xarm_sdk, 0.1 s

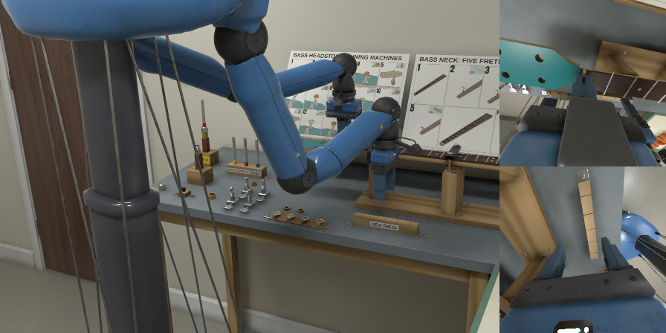R 504 -328 104, 0 0 -100, -98 -18 0, 68. L 615 -134 190, 1 0 -100, 17 -98 0, 4. Base. Camera -902 -1069 734, 71 62 -33, 64 -77 -6
right.set_servo_cartesian([504.3, -328.4, 103.6, -180.0, -0.1, -79.9])
right.set_gripper_position(617)
left.set_servo_cartesian([614.8, -134.1, 189.6, 180.0, -0.5, 10.1])
left.set_gripper_position(35)
base.move(0.0, 0.0, 0.0)

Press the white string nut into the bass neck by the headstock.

right.set_servo_cartesian([505.8, -329.2, 102.9, -179.9, 0.0, -80.0])
left.set_servo_cartesian([614.3, -134.6, 191.7, 180.0, -0.1, 10.0])
left.set_gripper_position(0)
base.move(-0.1, 0.1, 0.0)
